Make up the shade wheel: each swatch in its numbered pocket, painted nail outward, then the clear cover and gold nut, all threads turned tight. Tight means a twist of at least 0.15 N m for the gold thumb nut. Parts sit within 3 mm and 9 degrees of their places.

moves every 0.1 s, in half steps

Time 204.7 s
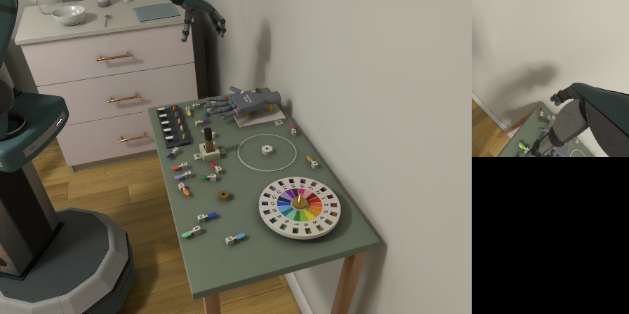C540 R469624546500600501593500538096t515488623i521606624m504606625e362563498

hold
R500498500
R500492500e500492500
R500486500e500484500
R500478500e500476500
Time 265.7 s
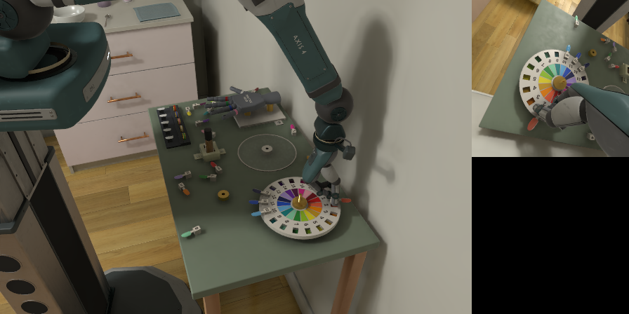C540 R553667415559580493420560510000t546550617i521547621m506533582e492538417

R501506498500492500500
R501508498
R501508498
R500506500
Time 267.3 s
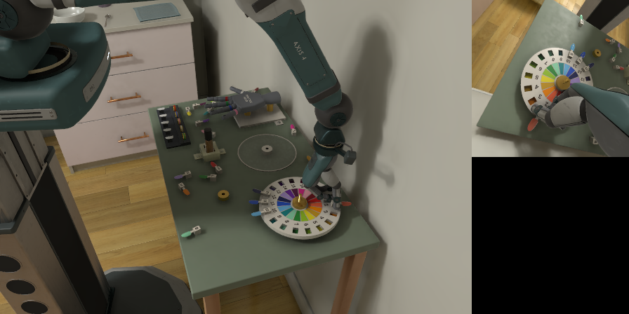C540 R553670415560580495420560507000t548546618i521547621m506533582e492540416

Rt502496501
Rt501496501
Rt501497501
Rt501497501
hold
Rt501498501
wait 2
R500490500t504500498
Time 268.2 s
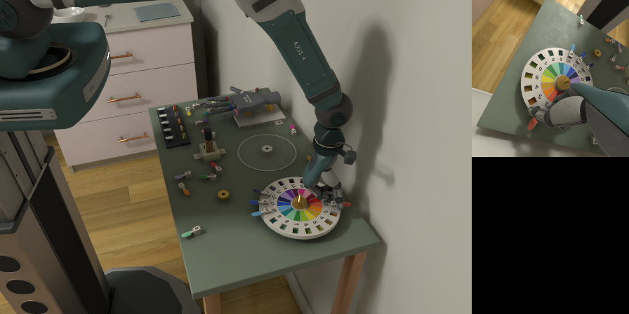C540 R553670415560580495420560507000t551539620i521547621m506533582e492540416

R499480502
R497468501500502500500t503500499
R492462499500508500500
R468466493500528500500
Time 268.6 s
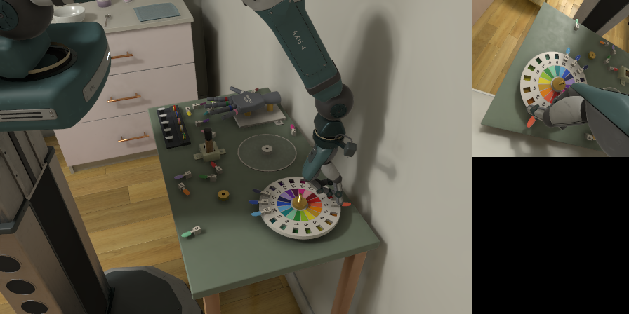C540 R553665415560580494420560508000t554539619i521547621m506533582e491534416

R445472487500548500500
R425480482500566500500i500501500
R411488478500580500500
R403496477500590500500
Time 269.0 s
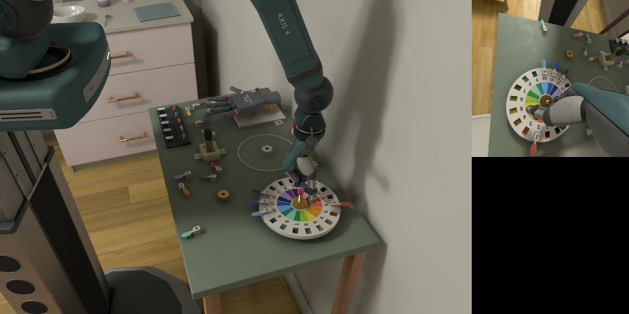C540 R537660410551580468433560543000t554539619i521547621m506533582e488524416

R399498475500596500500
R398498473499600502500
R399500471499602502500
R402502470499604502500
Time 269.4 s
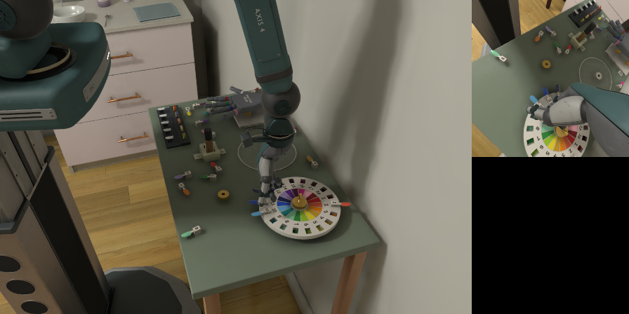C540 R517659405522580444471560574000t554539619i521548621m506533582e485517413

R403502468500606500500
R402504465500610500500
R402508465499612502500
R410514467501606503500
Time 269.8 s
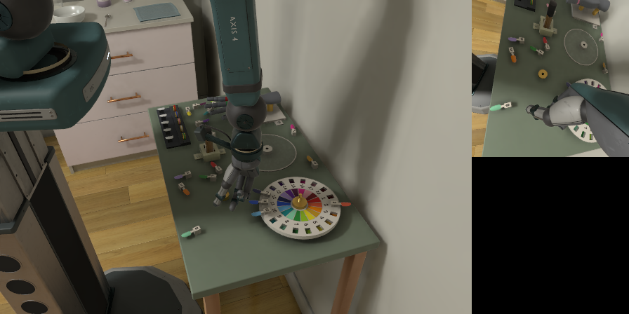C540 R492660397470580448540560569000t554539619i521548621m506533582e483514404

R420522469500596500500
R441534476500574500500
R461544485500550500500
R482540492500526500500
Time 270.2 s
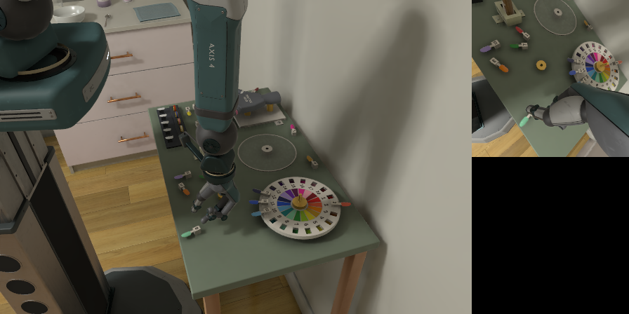C540 R477667393447580472570560538000t554539619i521548621m506533582e484520394

R493530497
R498518499
R499510502
hold
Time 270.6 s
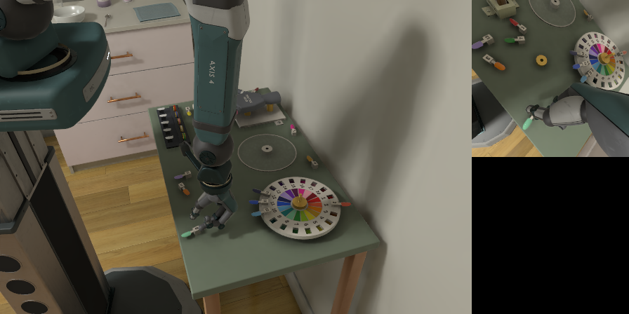C540 R476671392446580474572560535000t554539619i521548621m506533582e486524393

hold
hold
Rt501506497
hold
hold
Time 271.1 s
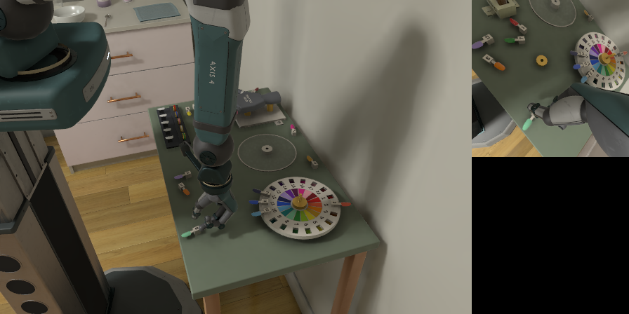C540 R476672393446580473572560535000t555544617i521548621m506533582e486524393

hold
Rt500501500
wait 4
R495500496t500499500
R492504494
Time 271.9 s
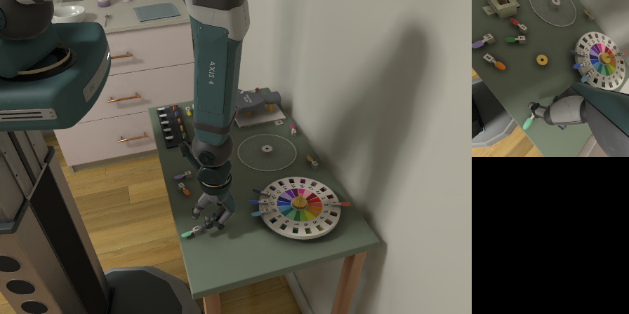C540 R476672392446580473572560535000t555545616i521548621m506533582e486524393

R490514493500498500500
R491524496t500499500
R496524500
R496516505
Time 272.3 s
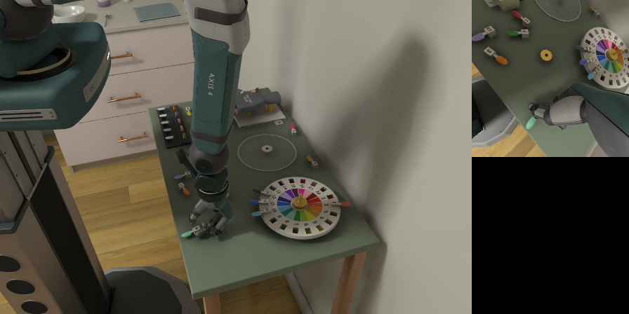C540 R474676392446580473571560536000t555544616i521548621m506533582e487528391

R498508505
hold
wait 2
Rt497502501
hold
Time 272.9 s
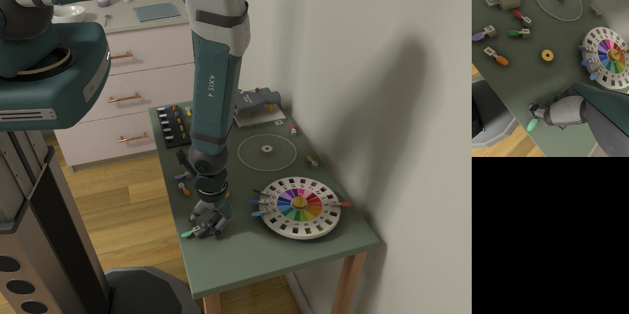C540 R474677392446580473571560536000t554545617i521548621m506533582e487529392

Rt497501501
Rt497499501
hold
Rt497499501
Rt497501500
Rt497502500
Rt497503500
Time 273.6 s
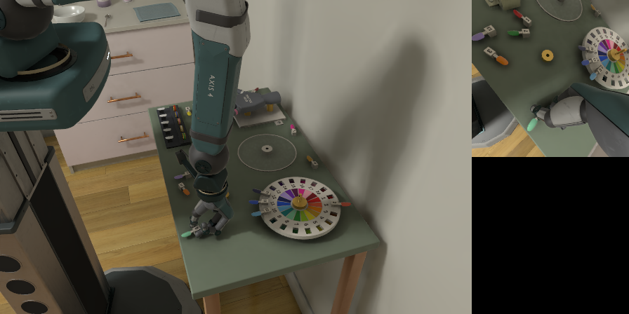C540 R474677392446580473571560536000t548546618i521548621m506533582e487529392

Rt497503500
Rt497503500
Rt497504499i500499500
R500498500
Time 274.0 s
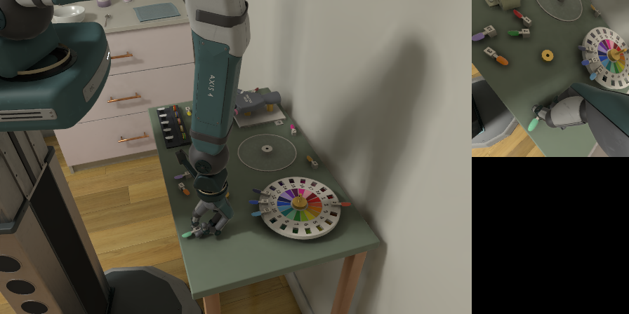C540 R474677392446580473571560536000t546548618i521548621m506533582e487529392

R500490500
R500480500
R506460501500498500500t498502500
R519446502500494500500
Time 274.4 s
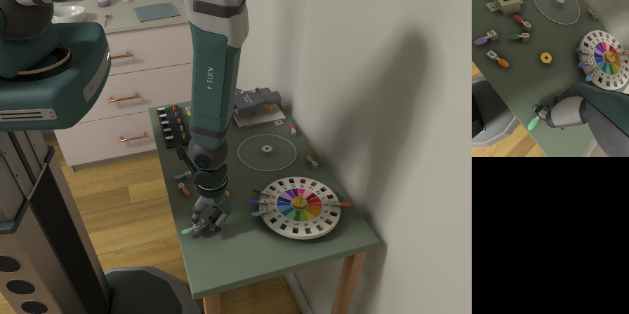C540 R475672392446580473571560536000t546548618i521548622m506533582e486525392

R550450500500484500500
R585462500499476502500
R616476501499468502500
R631488501500464500500
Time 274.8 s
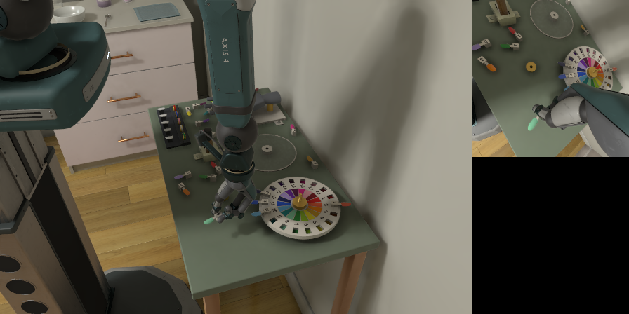C540 R487664392450580466566560545000t546548618i521548622m506533582e484518397

R631496501500466500500
R623500500500470500500
R601504499500474500500
R579510500501480498500
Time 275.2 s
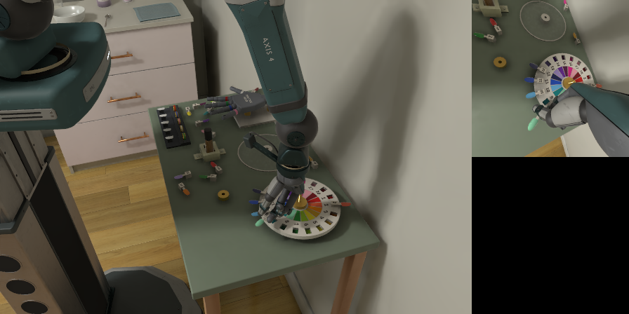C540 R517663392460580454551561561000t546548618i521548622m506533582e488525401

R550516500501488498500
R529520500501494498500
R512514499
R503508499500498500500
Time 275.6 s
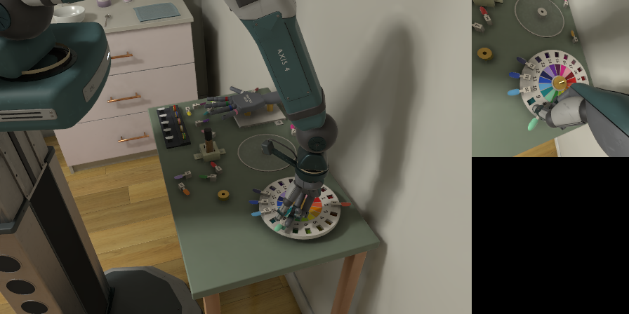C540 R525667392463580452548560564000t546548618i521548622m506533582e490531401

hold
hold
R500500500
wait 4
R498504499500496500500
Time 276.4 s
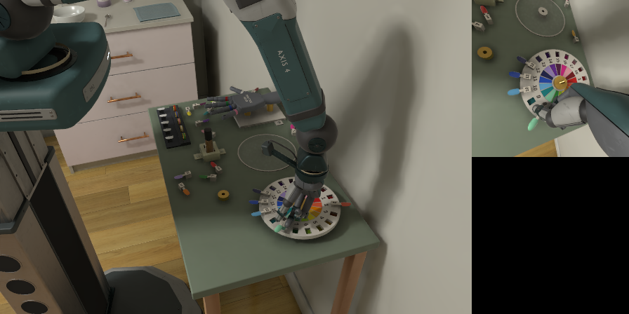C540 R524667392464580452547560564000t546548618i521548622m506533582e490531401

R498508499500494500500
R497508501500494500500
R499508502
R500506500
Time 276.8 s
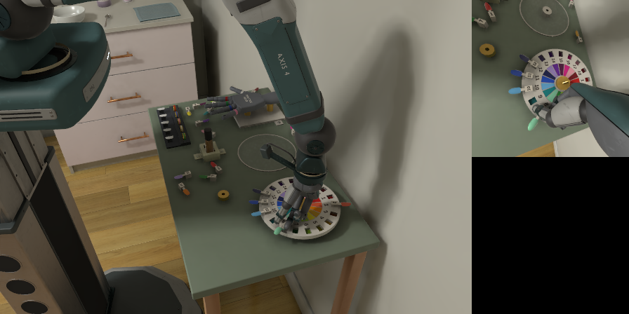C540 R524669392465580450545560566000t546548618i521548622m506533582e490532402

R503504497
R501502498
R497502501
R499502502
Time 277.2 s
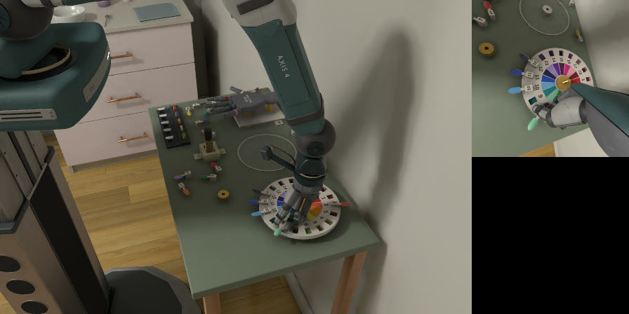C540 R524670391465580450545560566000t546548618i521548622m506533582e490533401

R502504501
hold
hold
hold
Rt502496501
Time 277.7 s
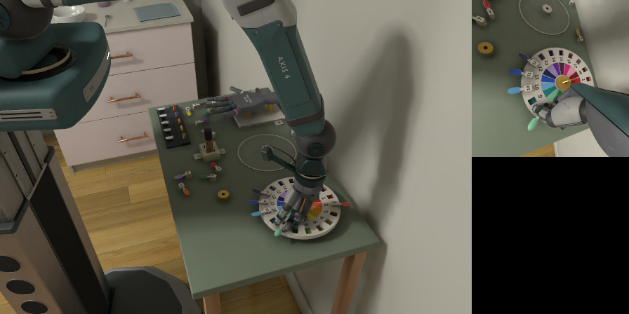C540 R524670391465580450545560566000t546548618i521548622m506533582e490534402

hold
Rt502496501
Rt502496501
Rt502496501
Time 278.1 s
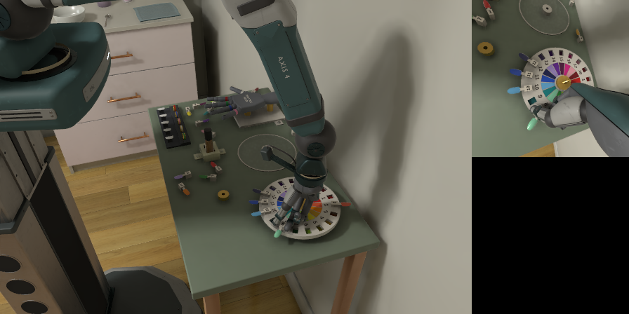C540 R524670392465580450545560566000t549543619i521547621m506533582e490534402

hold
Rt501497501
hold
hold
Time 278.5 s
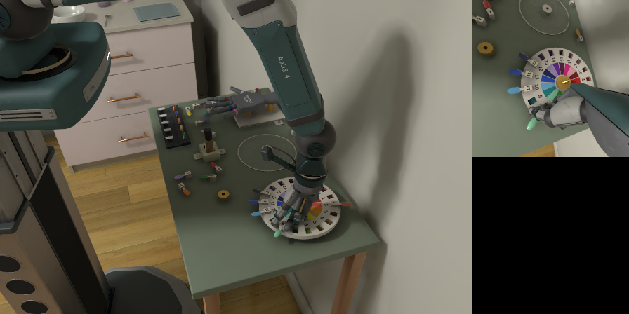C540 R524670391465580450545560566000t550540620i521547621m506533582e490534402

Rt500499500
hold
R500496500t505500498
R501488498
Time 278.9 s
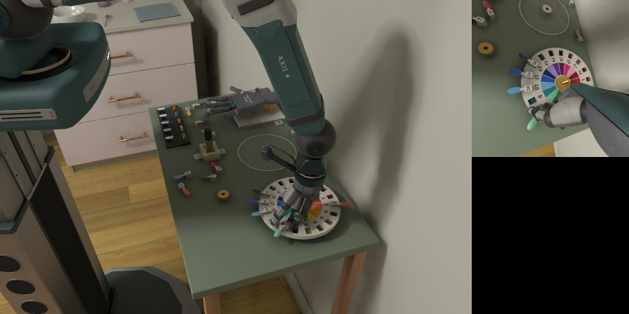C540 R524670391465580450545560566000t552540619i521547621m506533582e490533402

R496482500
R483482508500496500500
R467484520500492500500
R449490536500484500500
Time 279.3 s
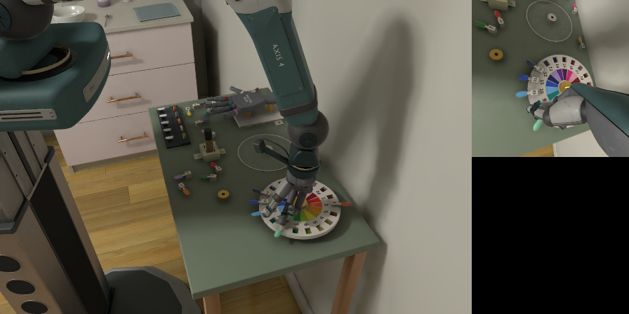C540 R520666394468580449542560568000t555540618i521547621m506533582e489528403

R429496552500476500500
R411498568500466500500
R402498583500458500500
R398498593500450500500
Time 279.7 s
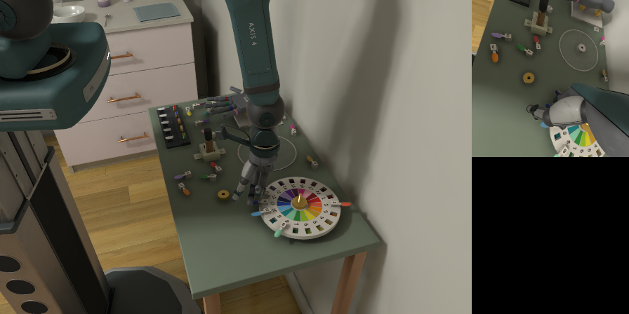C540 R504666407480580443526560575000t555540618i521547621m506533582e487521413

R399500600500444500500
R404500604500438500500
R407500607499432502500
R412500610500428500500
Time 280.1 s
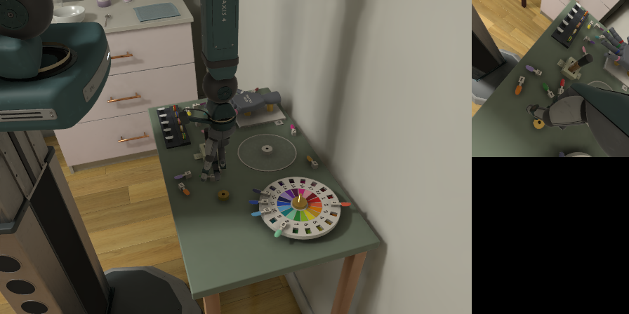C540 R482665432511580441485560578000t555540618i521547621m506533582e482518436

R415500613500424500500
R420500616500422500500
R429500617500422500500
R438500621500424500500
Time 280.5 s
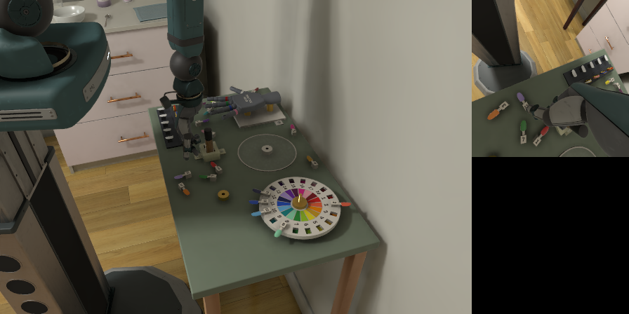C540 R467665457541580456445560558000t555540618i521547621m506533582e467518462

R445502624500428500500
R451502627500432500500
R458502630500438500500
R465502633500444500500
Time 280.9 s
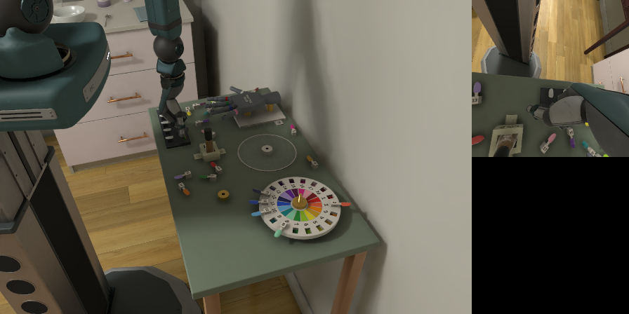C540 R459666481556580478426560530000t555540618i521547621m506533582e447519479

R472502632500448500500
R481504632503454499500
R490504631503460499500
R498506624500466500500
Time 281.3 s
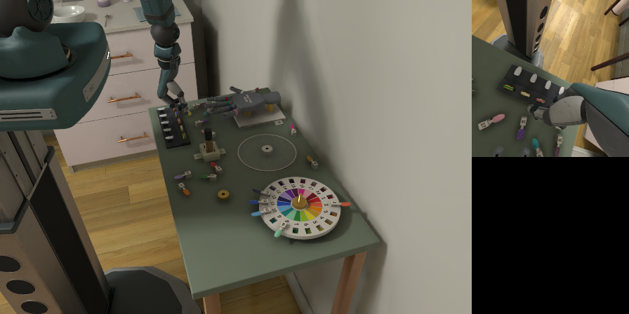C540 R455666513560580500420560501000t555540618i521547621m506533582e436524487

R504508609500474500500
R511510590500480500500
R511514568503486499500
R508518541503492499500
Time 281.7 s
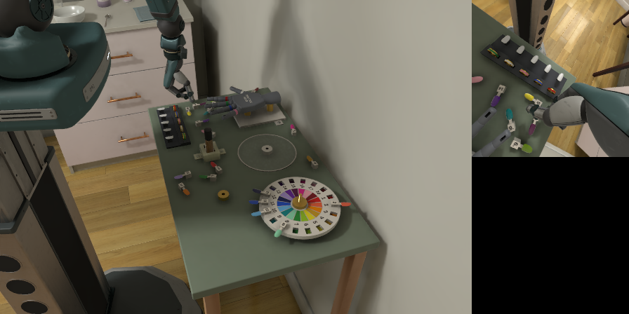C540 R457669531560580508421560490000t555540618i521547621m506533582e434533490

R506520520
R504514506
hold
R501502498
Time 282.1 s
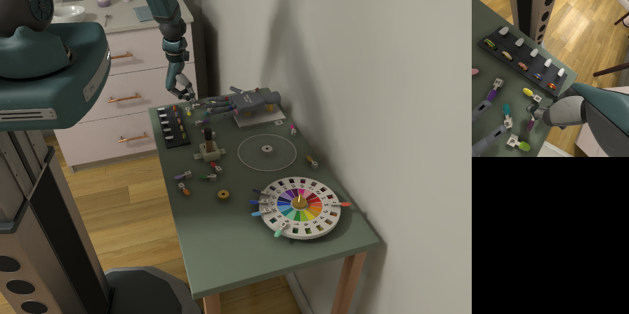C540 R457672533560580509421560490000t555540618i521547621m506533582e434537491

hold
R500500500
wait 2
Rt495503500
Rt500506498
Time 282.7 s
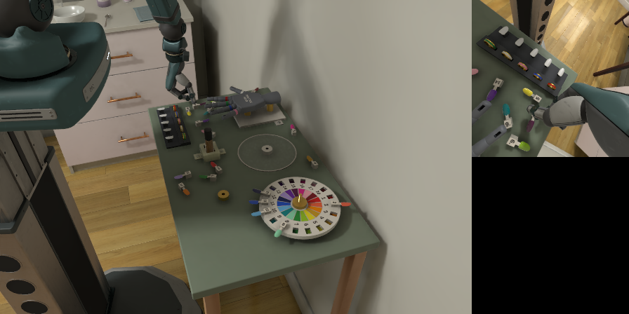C540 R457672533560580509421560490000t553541618i521547621m506533582e434537491

hold
Rt503503498
hold
hold
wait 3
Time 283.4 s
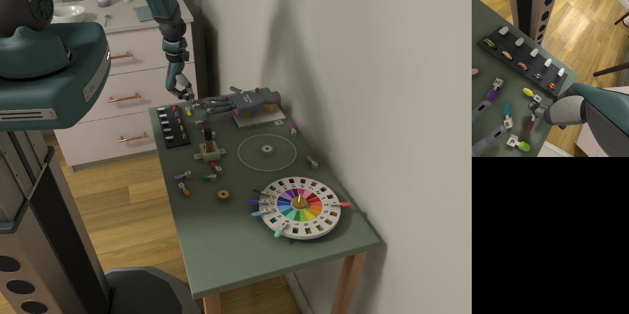C540 R457672533560580509421560490000t555545616i521547621m506533582e434537491

R504500500
R510502502t500499500
R512514503
R509524500
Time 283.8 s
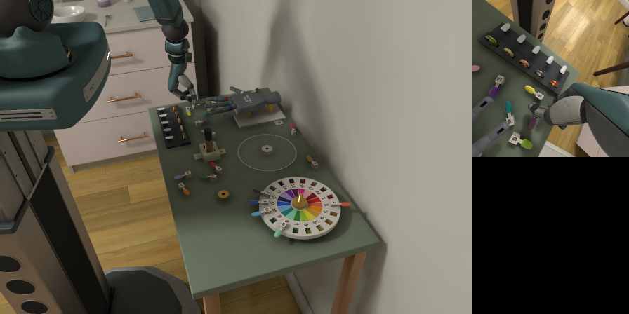C540 R459673533560580509421560490000t555545616i521547621m506533582e435538491

R505524498
R502516495
R501508494
R500502496
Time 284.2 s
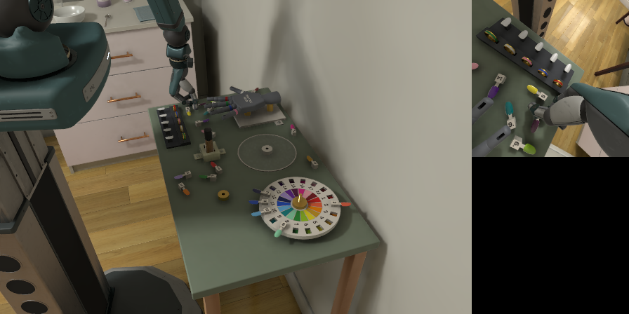C540 R460677532560580509421560490000t555544616i521547621m506533582e436542492

hold
hold
Rt497502500
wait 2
Rt497501500
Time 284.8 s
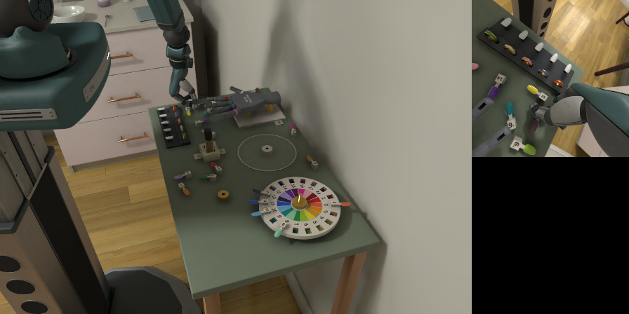C540 R460677532560580509421560490000t552546616i521547621m506533582e436542492

Rt497501501
hold
Rt497501500
Rt497500501
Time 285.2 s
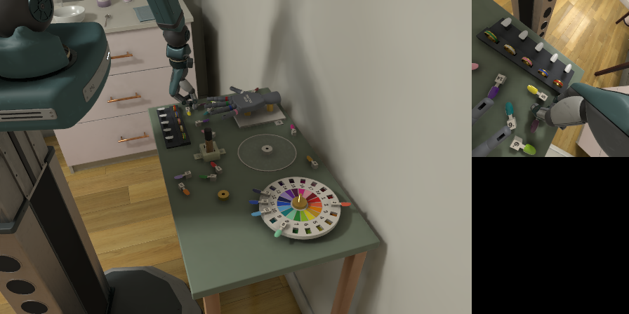C540 R460677532560580509421560490000t549547617i521547621m506533582e436542492

Rt497500501
Rt497502500
Rt497502500
Rt497503500i500501500
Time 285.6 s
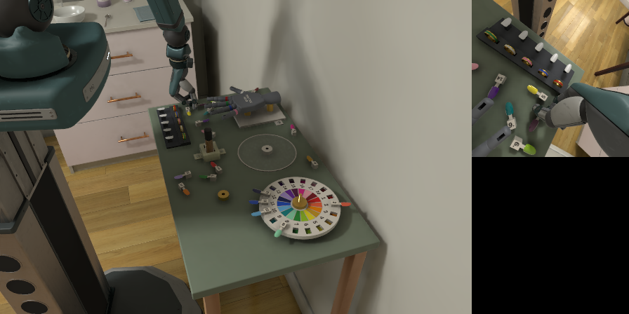C540 R460677532560580509421560490000t546548617i521547621m506533582e436542492

Rt498503499
Rt498502500
hold
R500492500
